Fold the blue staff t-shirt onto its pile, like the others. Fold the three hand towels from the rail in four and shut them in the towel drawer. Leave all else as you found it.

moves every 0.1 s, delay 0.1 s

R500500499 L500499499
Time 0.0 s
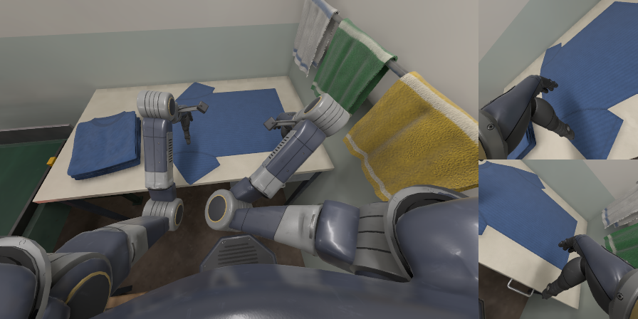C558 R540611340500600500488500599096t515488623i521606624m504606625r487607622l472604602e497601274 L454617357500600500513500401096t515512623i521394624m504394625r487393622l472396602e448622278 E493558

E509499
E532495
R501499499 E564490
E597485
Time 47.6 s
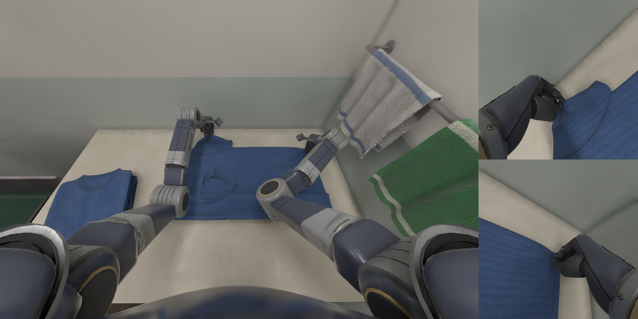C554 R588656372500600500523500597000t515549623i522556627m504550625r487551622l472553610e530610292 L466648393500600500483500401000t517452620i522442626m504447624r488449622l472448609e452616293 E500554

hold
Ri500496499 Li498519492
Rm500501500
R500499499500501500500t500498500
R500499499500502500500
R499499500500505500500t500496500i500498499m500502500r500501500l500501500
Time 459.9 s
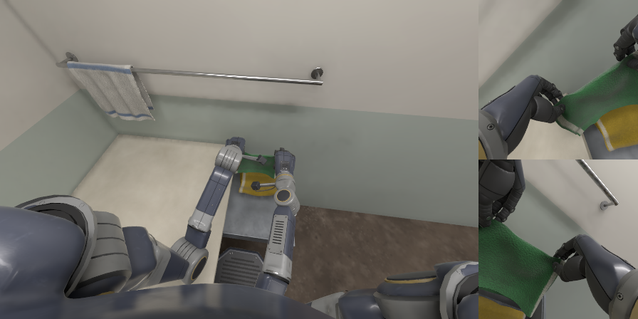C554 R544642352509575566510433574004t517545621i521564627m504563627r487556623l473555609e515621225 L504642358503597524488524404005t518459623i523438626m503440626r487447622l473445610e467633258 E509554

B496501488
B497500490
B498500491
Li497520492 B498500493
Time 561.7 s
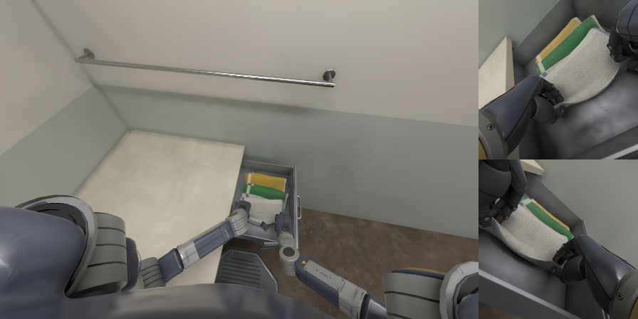C554 R549703300505597525516474595014t515532624i521561625m504562625r487561621l472562609e596621220 L510703308498600492477491403013t516467624i521439625m504438625r488439622l473438609e440633245 E509554

R499496498i500505500m500504500r500505500l500506500 L499496498t498508500i500496500m500496500r500496500l500495500
R499495498t500497500l500505500 L499495498t499505500i500496500m500496500r500496500l500496500
R499495498i500504500m500503500r500504500l500504500 L500495498t500502500i500496500m500497500r500496500l500496500
R499496498t500497499i500503500m500503500r500503500l500503500 L500496498t501501500m500497500r500496500l500496500
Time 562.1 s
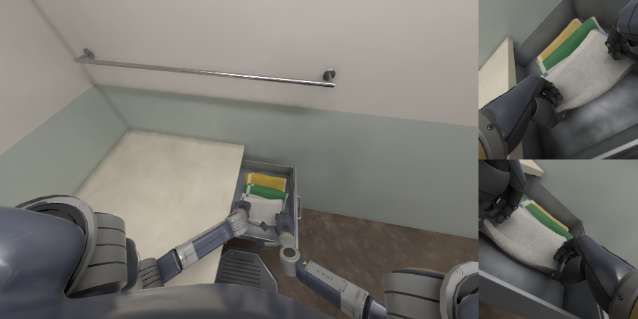C554 R549702299505597525516474595024t515527624i521566625m504566625r487566621l472569609e597621219 L510702308498600492477492403025t514474624i521434625m504434625r487434622l473432609e439633244 E509554

R499496499t500498500i500503500m500503500r500503500 L500496498i500498500
R499495499 L499495499
R500495499t500498500m500502500r500502500l500502500 L499494500t500502500i500498500m500498500r500499500l500499500
R500492499i500501500m500501500r500501500 L499492500m500499500r500499500l500499500
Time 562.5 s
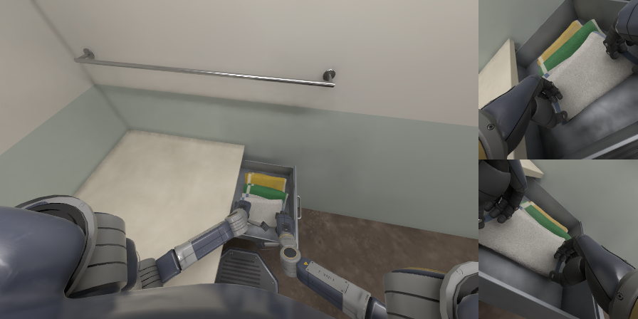C554 R549700299505597525516474595028t514525624i521569625m504569625r487569622l472571609e597620219 L510700308498600492477492403028t515474624i521432625m504432625r487431622l472429609e439633244 E509554

R500487499t501497500i500502500m500502500r500502500l500503500 L500488499t500503500i500498500m500498500r500498500l500498500
R500481499l500502500e507494499 L500482499t500502500r500498500l500498500
R499477500i500502500m500502500r500502500e509493499 L499477499t500502500i500498500m500498500r500498500l500498500
R499473500t500499500l500501500e508493497 L499474499
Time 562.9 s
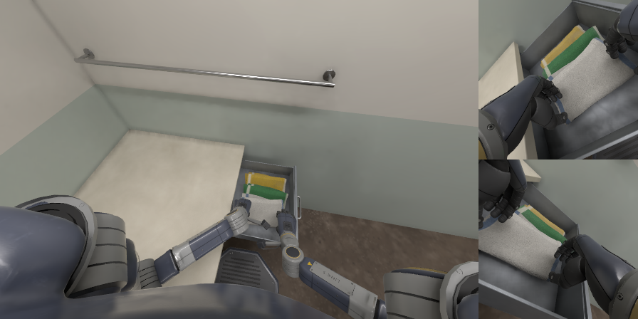C554 R549692299505597525516474595034t515523624i521571625m504571625r487572622l472574609e601618218 L510692308498600492477492403033t515477624i521429625m504429625r487429622l472427609e438633244 E509554

R499471499e508493496 L500472499m500499500r500499500l500499500
R500469499e508492496 L500470499t500501500r500499500l500499500
R500469499t500501500r500499500l500499500e508492496 L500469500t500502500i500499500m500499500r500498500l500498500
R502473499501499502500t500505499i500498500m500499500e510489495 L498468500501500499500r500499500
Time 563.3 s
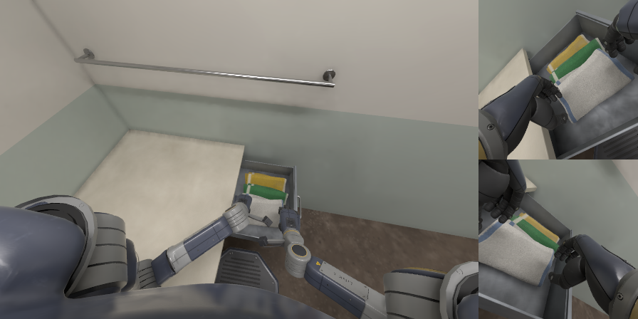C554 R549679299505597525516475595035t515522624i521572625m504572625r487572622l472574609e604614216 L510679308498600492477492403036t515479624i521428625m504428625r487427622l472425609e438633244 E509554

R504478498502497504500t500503500m500497500r500497500l500497500e514485494 L497468500502500498500i500498500m500498500r500499500l500498500
R509482497502496506500t500505499m500499500 L494467501503499498500r500499500l500499500
R513484495502495507500t501512497i500494499m500497499r500496500l500497500 L491466503504499498500t500501500m500498500l500499500e494499501
R515489494502495507500t499500500i499500500m500499500 L489468504504499498500r500499500
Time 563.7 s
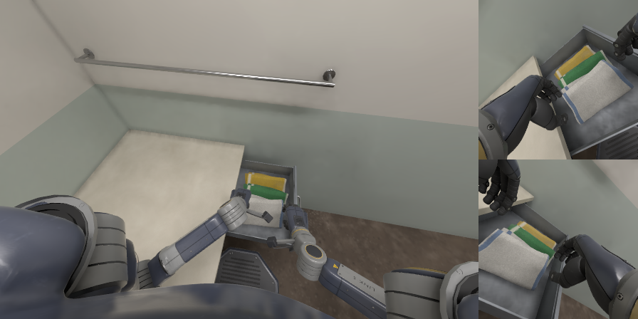C554 R553670298495596528512473596024t516530623i521568625m504570625r487569622l472571609e612605212 L508664309502600496478497403039t515480624i521426625m504426625r487426622l472424609e436632243 E509554

R515494495502495507500t500505499i500496499m500497499r500497500l500497500 L488471504504498498500t500502500i500499500r500499500l500499500
R515497494502495507500t499496502i500499501m500498501 L485473506505498498500
R516499494502496506500t500500501i500499500m500500501r500497500l500497500 L482474506504498497500r500499500l500499500
R516500494501496506500t501509498i500495499m500497500r500498500e501482482 L480475507504497497500
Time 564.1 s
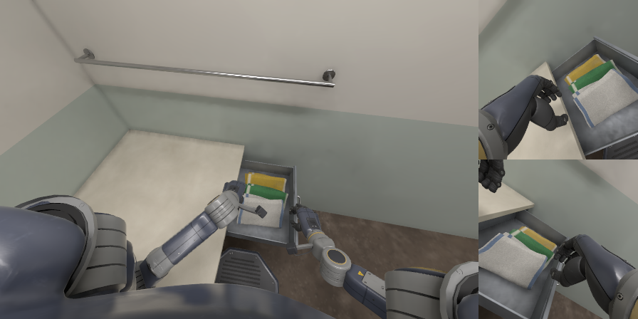C554 R559668296484594530508471596022t515530624i521566625m504567625r487565622l472568609e615594205 L501652312506600503480504402041t515481624i521425625m504425625r487425622l472423609e434631242 E509554

R517500493501495506500t500500501i500498500m500497500r500497500l500497500e495485477 L477477509504497498500i500499500m500499500r500499500l500499500
R518500493502495506500t500504499i500497500m500498499e481494465 L474478511504498498500
R519500492501495506500t499497501i500500501m500497500r500497500l500497500 L471479511504498498500t500501500r500499500
R519500491500495506500i500501500m500500501 L468481512504497498500
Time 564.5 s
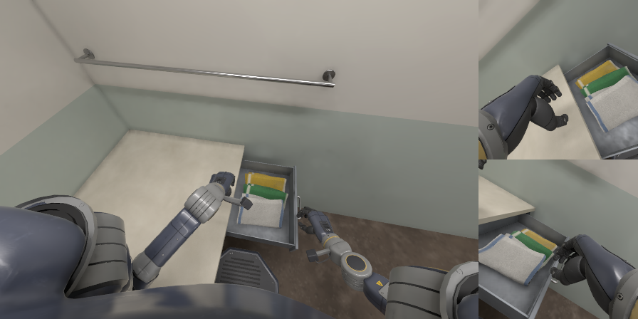C554 R567668293473592529504470595014t515534623i521563625m504564625r487562622l472565609e607592191 L491642317509599509484510402042t515482624i521424625m504424625r487424622l472422609e431630238 E509554

R520501490501495506500t500505499i500498500m500498500r500498500l500498500 L466483513504497498500m500499500l500499500
R517500492501496505500t500500501m500497500 L470486512504498499500
R513499494501496504500t500502500i500499500m500498500r500499500l500499500 L476490510503499499500
R510500496501497503500t501510497i500494499m500496499 L484494507502499499500
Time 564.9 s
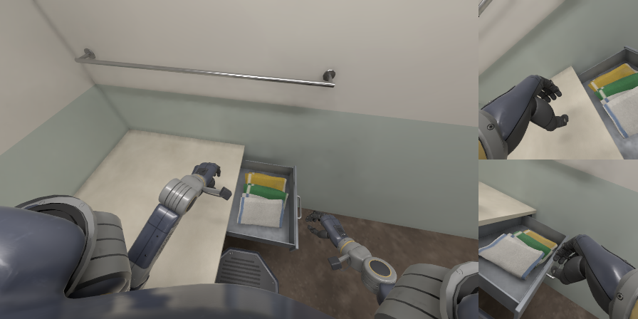C554 R575669290464589528500470595012t515535624i521561625m504562625r487560622l472563609e590599182 L478636322511598515488516402043t514482624i521424625m504424625r487424622l472421609e431629233 E509554

R506500498t500501500i500500501m500499500 L490497504
R502499499t501508498i500496499m500497499 L495498502501499500500
Rt499494502i500501500m500501500
Rm500500501
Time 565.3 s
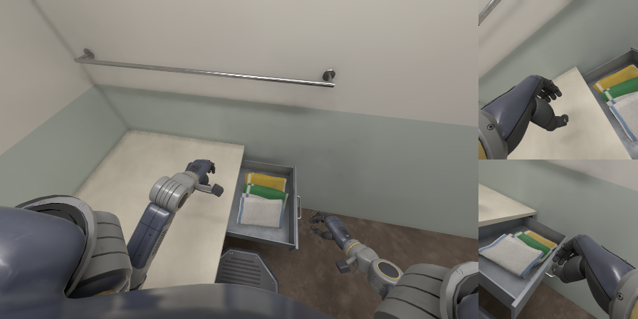C554 R577668289463588529499469595003t516541623i521558624m504559625r487560622l472562609e589600181 L475635324511598516489517402043t514482624i521424625m504423625r487423622l472421609e430628232 E509554

Rm500500501
Ri500500501
hold
L500501499
R499501500
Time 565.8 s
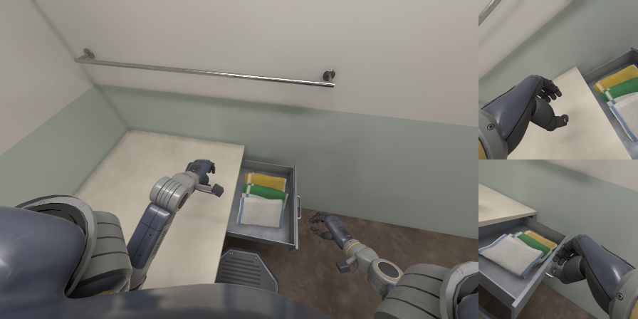C554 R577668289463588529499469595010t515535624i521559626m504559626r487560622l472562609e589599181 L475635323511598516489517402043t514482624i521424625m504423625r487423622l472421609e430628232 E509554

L500500500
hold
hold
hold
R501502499500499501500l500499500
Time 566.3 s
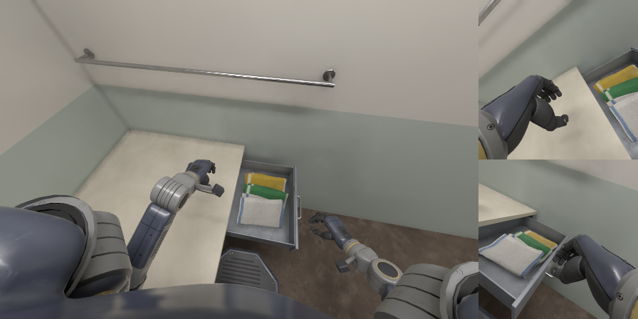C554 R577669289463588529499469595009t515535624i521559626m504559626r487560622l472562609e589600181 L476635324511598516489517402043t514482624i521424625m504423625r487424622l472421609e430628232 E509554

R501505499t500501500i500499500m500499500r500499500
R502511500501498502500
R504517500502497503500t501500500r500498500l500498500e488518508
R505522500502496504500t501504499i500497499m500498499
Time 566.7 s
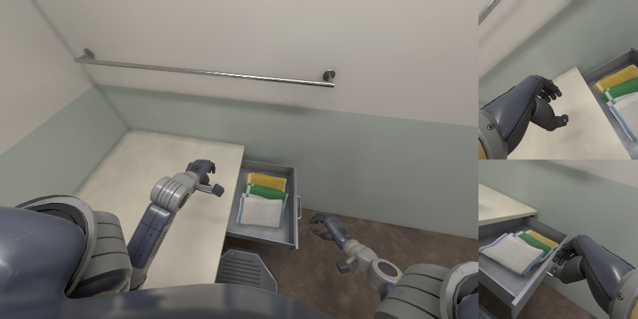C554 R577673289460587528498468595008t515535624i521558626m504558626r487559622l472561609e586605184 L476635324511598516489517402043t514482624i521424625m504423625r487424622l472421609e430628232 E509554

R505526500502496505500t500502500i500498500m500497500r500497500l501497500
R505528500502496505500t500505498i500497499m500498499r500498500
R503528500503495504500t500501500i500498500m500498500r500497500l500497500
R502527500503495504500t500502501i500496500m500495500r500495500l500495500 L500500499
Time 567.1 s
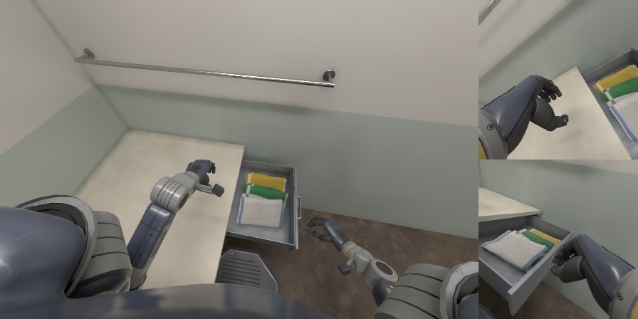C554 R579684289452583529494464593001t515539623i521555625m504556625r487556622l473558609e584614192 L476635324511598516489517402043t514482624i521424625m504423625r487424622l472421609e430628232 E509554

R502527500502496505500r500495500l500495500
R501528500502496504500t500503501i500496500m500496500
R500529500502495504500t500504498i500497499m500499499
R499528500502494504500t501515494i499491497m500496498
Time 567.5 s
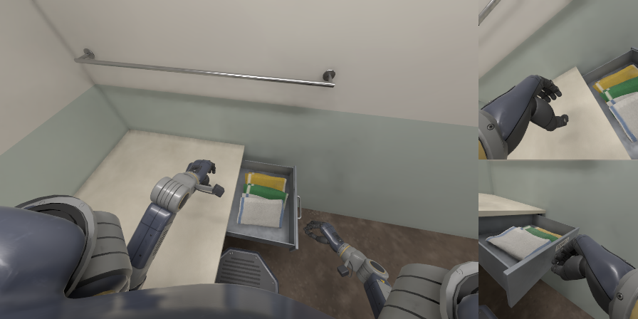C554 R580696290444578528490460591000t515540625i521552626m504551625r487551622l473553609e585621204 L476635323511598516489517402043t514482624i521424625m504423625r487423622l472421609e430628232 E509554

R497527500501495504500t503525489i499486494m500493497
R494522500500497503500t502517493i499490496m500496498
R491515500t501506498i499495498m500499500
R491508501t500499500i499498499m500500501
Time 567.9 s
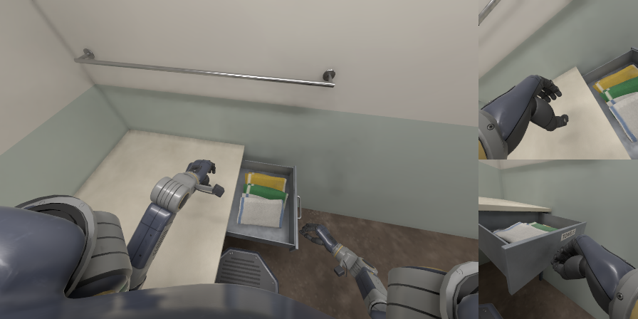C554 R578706290438574526487458590000t515545623i523551626m504549624r487551622l473553609e586625214 L476635323511598516489517402043t514482624i521424625m504423625r487423622l472421609e430628232 E509554

R494504501500500499500
R497502500
hold
R499500499
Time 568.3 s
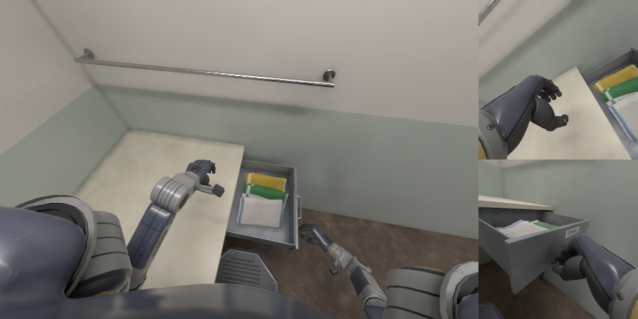C554 R576709290438574526486458590000t514542624i522551625m504549625r487551622l473553609e585626215 L476635323511598516489517402043t514482624i521424625m504423625r487423622l472421609e430628232 E509554

hold
hold
R497499500e495502500
R494499501
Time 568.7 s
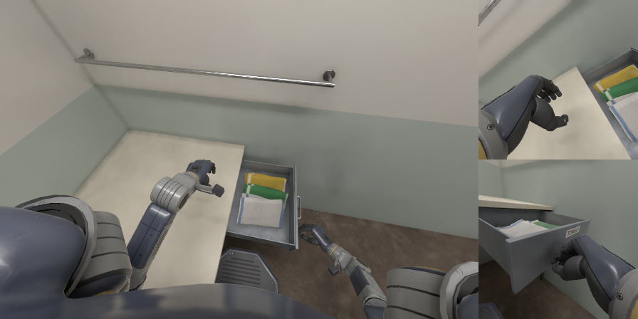C554 R575709290438574526486458590000t514542624i522551625m504549625r487551622l473553609e584626215 L476635323511598516489517402043t514482624i521424625m504423625r487423622l472421609e430628232 E509554

R493499501t501503499
R493500500
R492500501
R489500501
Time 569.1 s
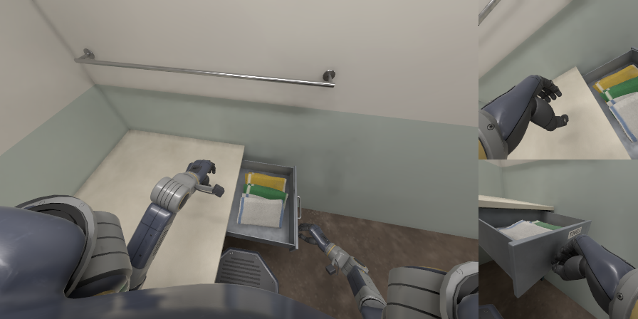C554 R573709291439575526487458590000t514541624i522550625m504549625r487551622l473553609e582627214 L476635323511598516489517402043t514482624i521424625m504423625r487423622l472421609e430628232 E509554

R484500501
R481500502
R478500503
R477500503t500503499
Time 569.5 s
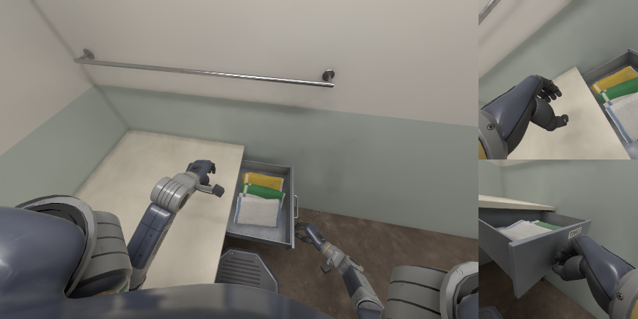C554 R567709292439575526487458590000t514541624i521550625m504549625r487551622l473553609e579627213 L476635323511598516489517402043t514482624i521424625m504423625r487423622l472421609e430628232 E509554

R476500503i500500501
R475500503
R475500504
R475500504i500501500
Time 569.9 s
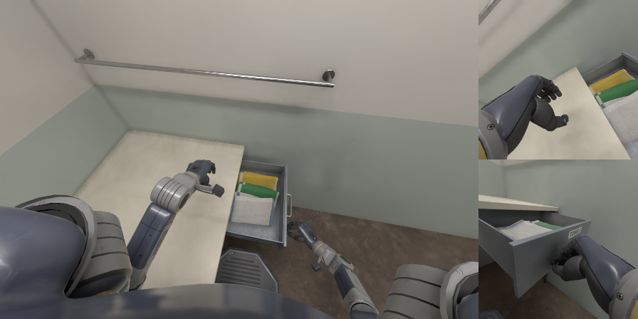C554 R559709293439575526487458590000t514540624i521549625m504549625r487551622l473553609e576627211 L476635323511598516489517402043t514482624i521424625m504423625r487424622l472421609e430628232 E509554

R475500504
R474499504
R474499504t501504498
R475500503i501503501
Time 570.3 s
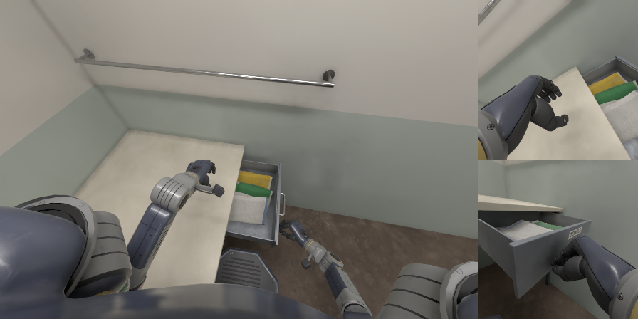C554 R550709295439575526487458590000t513539624i521547624m504549625r487551622l473553609e573628210 L476635323511598516489517402043t514482624i521424625m504423625r487423622l472421609e430628232 E509554

R475500503
R475500503
R474499503
R474499503t501504499
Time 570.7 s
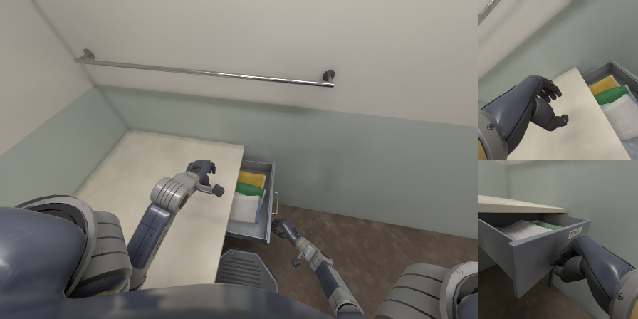C554 R541709297439575526487458590000t513539623i521548625m504549625r487551622l473553609e571628209 L476635323511598516489517402043t514482624i521424625m504423625r487423622l472421609e430628232 E509554

R474499504
R475500503
R475500503i501504501
R475500503
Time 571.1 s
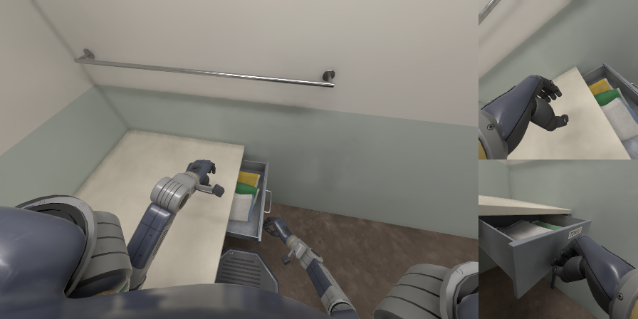C554 R532709298439575526487458590000t513539624i521547625m504549625r487551622l473553609e570629210 L476635323511598516489517402043t514482624i521424625m504423625r487423622l472421609e430628232 E509554

R475500503
R475499503
R475499503
R475500502
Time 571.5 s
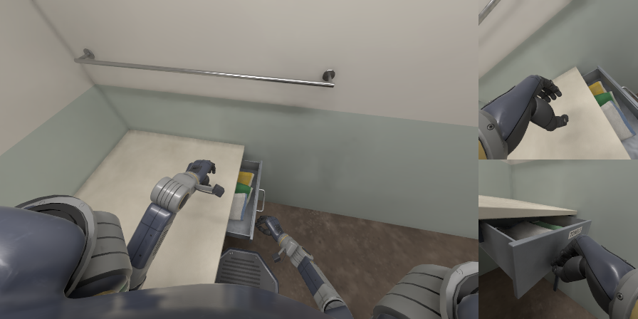C554 R523709300439575526487458590000t513539624i521547624m504549625r487551622l473553609e568629211 L476635323511598516489517402043t514482624i521424625m504423625r487424622l472421609e430628232 E509554

R475500502t501504498
R475499503
R475499503i501505501
R476500502t501504499
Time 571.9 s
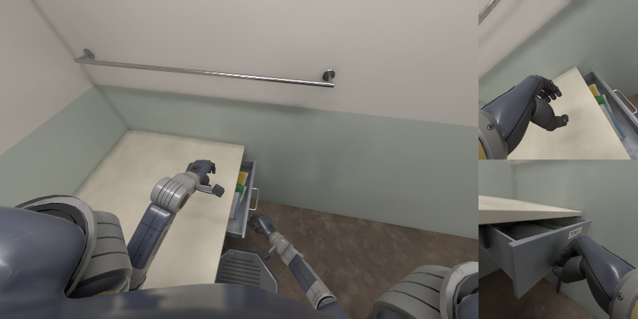C554 R516709302439575526487458590000t513539623i521546624m504549625r487551622l473553609e567630213 L476635323511598516489517402043t514482624i521424625m504423625r487423622l472421609e430628232 E509554

R476500502i502505501
R476500502i502505501
R477499502
R480499501
